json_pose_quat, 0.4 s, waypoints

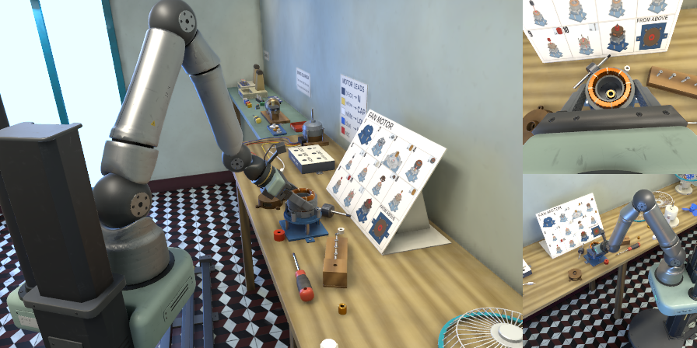R 429 -283 95, 36 -67 -65, -88 -47 0, 83. Base. Camera -613 -518 610, 88 29 -38, 29 -95 -7
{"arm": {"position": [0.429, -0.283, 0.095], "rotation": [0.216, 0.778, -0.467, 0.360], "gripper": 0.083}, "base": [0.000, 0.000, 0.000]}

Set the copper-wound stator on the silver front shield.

{"arm": {"position": [0.428, -0.282, 0.093], "rotation": [0.217, 0.778, -0.467, 0.361], "gripper": 0.073}}
